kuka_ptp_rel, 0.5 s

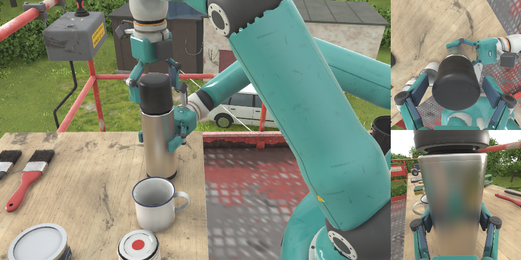R joints -13 75 66 75 77 46, 529 191 107, -26 97 0, 97 26 0, 73. L joints -13 30 74 -20 81 -164, 532 181 227, 0 0 -100, -1 -100 0, 96. Torso joints 541. Camera 1 594 562, 59 -60 -54, -71 -70 -1

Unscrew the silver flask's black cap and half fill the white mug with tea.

R: GRIP(63.0)
L: PTP_REL {A1 -0.07, A2 0.02, A3 0.09, A4 -0.16, A5 -0.11, A6 0.19}
L: GRIP(42.0)
